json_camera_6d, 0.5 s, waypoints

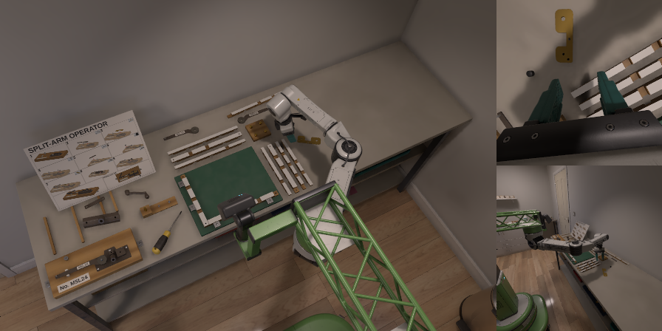R 190 -137 1842, 33 43 84, 8 88 -48, 52. Base. Camera 2460, 4 -50 -86
{"arm": {"position": [0.190, -0.137, 1.842], "rotation": [0.941, -0.225, -0.252, 0.082, 0.876, -0.476], "gripper": 0.052}, "base": [0.000, 0.000, 0.000]}

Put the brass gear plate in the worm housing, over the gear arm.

{"arm": {"position": [0.240, -0.152, 1.887], "rotation": [0.945, -0.059, -0.321, -0.119, 0.855, -0.505], "gripper": 0.052}, "base": [0.000, 0.000, 0.000]}
